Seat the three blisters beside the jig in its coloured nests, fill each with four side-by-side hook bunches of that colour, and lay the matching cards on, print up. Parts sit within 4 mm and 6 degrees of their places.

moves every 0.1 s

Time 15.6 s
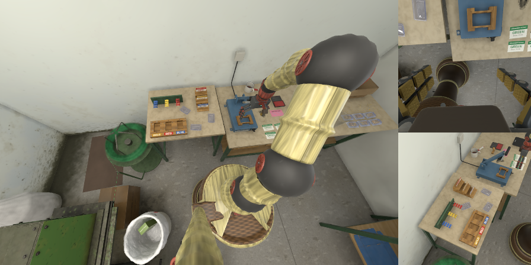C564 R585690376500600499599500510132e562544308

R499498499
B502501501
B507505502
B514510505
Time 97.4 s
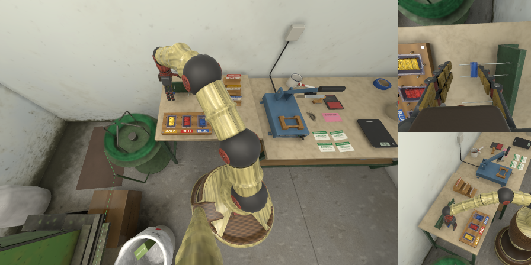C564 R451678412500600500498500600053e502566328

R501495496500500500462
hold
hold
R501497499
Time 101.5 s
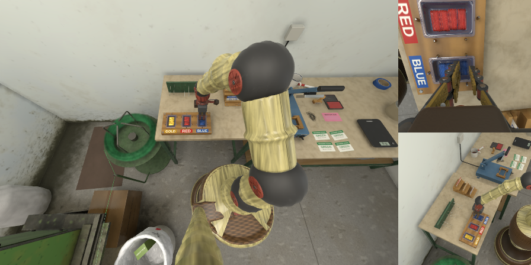C564 R503691377500600507498493600021e528545304

hold
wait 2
R501491499
R502483500501502501540
R510476503505508503540
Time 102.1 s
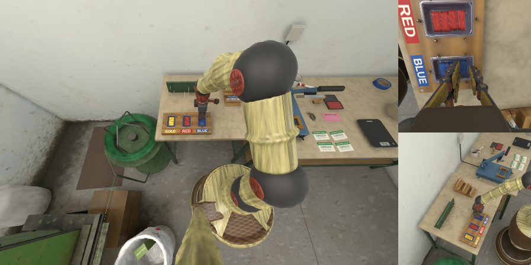C564 R503688377500600508499492600021e528543302

R521476505509515506540
R529480508513521508540
R531484509514524509540
R532489510515525509540
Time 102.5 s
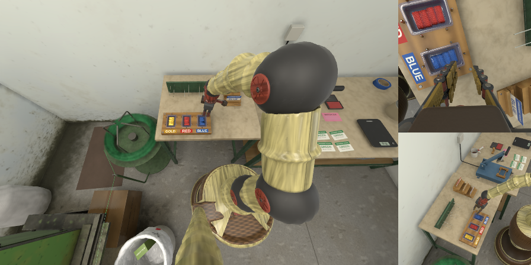C564 R513680380494597524526478594039e535538292

R533492510516525510540
R534495510516524510540
R535496511516524510540
R536497511516524511540
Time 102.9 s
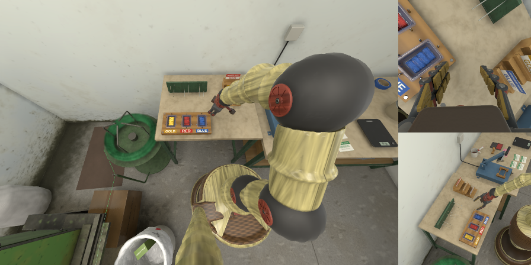C564 R526678385493588547560466573075e540538285

R536498511517523512540
R538498511518522512500
R539498511518521512500
R538498511518520514500
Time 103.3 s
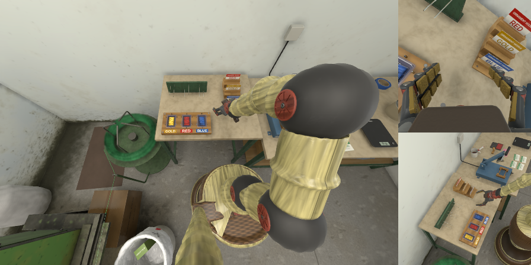C564 R540678390497573568584465541110e544540285

R536499512518519517500
R535500514518517519500
R534502517519514519500
R531505521520512519500
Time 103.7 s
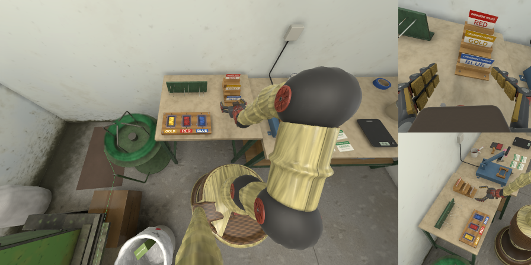C564 R553678396499554584598482512115e549547292

R527509524520509518500
R517511525515505513500
R508512522509502507500
R501506514
